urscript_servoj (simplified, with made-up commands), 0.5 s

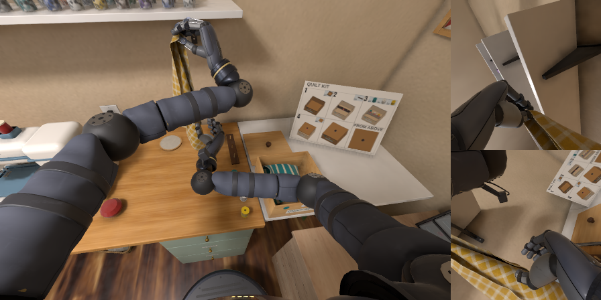R joints 50 14 -83 95 134 92 5, 614 -2 267, 91 40 14, 40 -92 0, 31, tips 15 24 124, 21 70 125, 4 69 125, -13 70 121, -28 72 109. L joints 87 -5 -89 62 -42 -107 41, 670 35 527, 43 90 10, -39 28 -87, 0, tips 15 -42 125, 22 -53 126, 3 -51 126, -13 -47 122, -28 -49 109. Torso joints 697. Base. Head -8 48. Camera 129 -11 657, 66 -9 -74, -14 -99 0
right: servoj([0.8663, 0.2379, -1.4424, 1.6506, 2.3445, 1.6043, 0.0847])
right: rq_move(172)
right: set_thumb([0.015, 0.024, 0.124])
right: set_index([0.021, 0.070, 0.125])
right: set_middle([0.004, 0.069, 0.125])
right: set_ring([-0.013, 0.070, 0.121])
right: set_little([-0.028, 0.072, 0.109])
left: servoj([1.5139, -0.0950, -1.5590, 1.0834, -0.7382, -1.8665, 0.7128])
left: rq_move(255)
left: set_thumb([0.015, -0.042, 0.125])
left: set_index([0.022, -0.053, 0.126])
left: set_middle([0.003, -0.051, 0.126])
left: set_ring([-0.013, -0.047, 0.122])
left: set_little([-0.028, -0.049, 0.109])
set_torso([0.697])
set_base([0.000, 0.000, 0.0000])
set_head([-0.1389, 0.8360])

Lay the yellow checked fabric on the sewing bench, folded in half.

right: servoj([0.9094, 0.2219, -1.4065, 1.5174, 2.3856, 1.4922, 0.1294])
right: rq_move(173)
right: set_index([0.021, 0.071, 0.125])
right: set_ring([-0.013, 0.070, 0.122])
right: set_little([-0.028, 0.073, 0.109])
left: servoj([1.5142, -0.0950, -1.5590, 1.0839, -0.7383, -1.8670, 0.7119])
left: set_thumb([0.020, -0.077, 0.107])
left: set_index([0.019, -0.030, 0.116])
left: set_middle([0.005, -0.040, 0.121])
left: set_ring([-0.013, -0.046, 0.122])
left: set_little([-0.028, -0.048, 0.109])
set_base([0.000, 0.000, 0.0001])
